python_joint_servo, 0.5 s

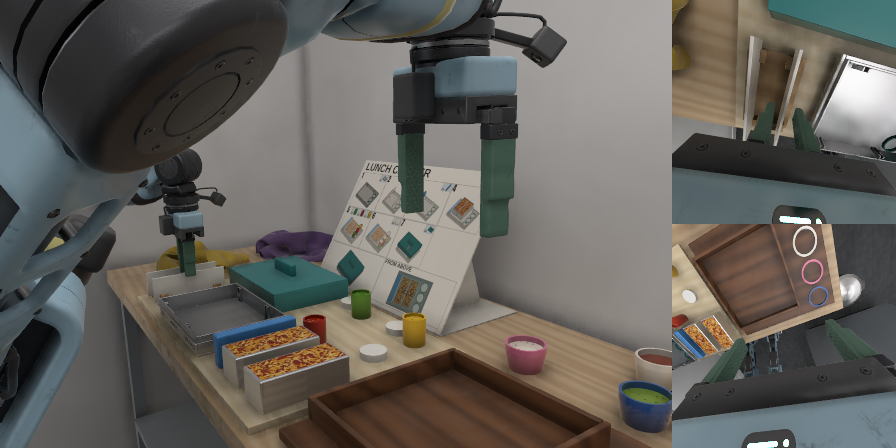R joints -3 137 57 87 128 -102 36, 482 -307 295, 0 0 -100, 0 -100 0, 110. L joints 135 91 -90 129 99 -102 48, 346 420 77, -1 1 -100, 16 -99 -1, 26. Torso joints 361. Base. Camera 214 -699 380, 38 90 -20, 92 -39 -3
right.servo_j([-0.045, 2.386, 0.988, 1.523, 2.232, -1.783, 0.628])
right.gripper.move(0.110)
left.servo_j([2.353, 1.588, -1.563, 2.257, 1.732, -1.782, 0.843])
left.gripper.move(0.026)
torso.move(0.361)
base.move(0.000, 0.000, 0.000)

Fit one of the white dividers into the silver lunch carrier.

left.servo_j([2.321, 1.593, -1.582, 2.262, 1.698, -1.740, 0.836])
